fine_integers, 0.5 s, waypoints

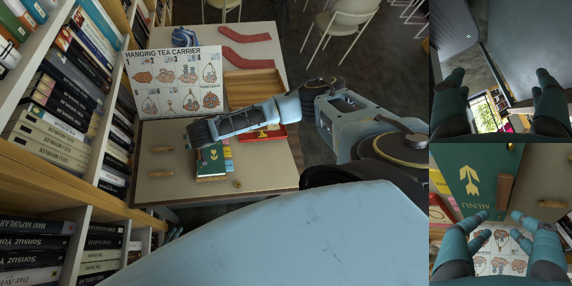R 464 -145 910, 44 -12 -89, 26 97 0, 35, tips 19 -26 131, 19 25 131, -19 25 131, -19 -24 131. L 184 86 649, 24 -71 -66, 88 -12 46, 112, tips 19 66 131, 19 -66 131, -19 -66 131, -19 66 131. Base. Head -27 60. Camera 111 -30 1529, 44 -23 -87, -46 -89 0
46352,-14542,91031,3467,26442,-913,3454,1885,-2568,13144,1857,2506,13093,-1857,2467,13078,-1857,-2445,13102,18361,8616,64931,18723,13504,-3036,11170,1857,6609,13104,1857,-6615,13101,-1857,-6615,13101,-1857,6612,13102,0,0,0,-4747,10508

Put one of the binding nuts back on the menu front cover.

53131,-18107,90966,-9251,26176,1661,3458,1887,-2539,13138,1857,2518,13089,-1857,2487,13078,-1857,-2431,13115,18383,8591,64928,18728,13502,-3023,11170,1857,6612,13103,1857,-6616,13100,-1857,-6616,13100,-1857,6616,13100,3,4,2,-4743,10486
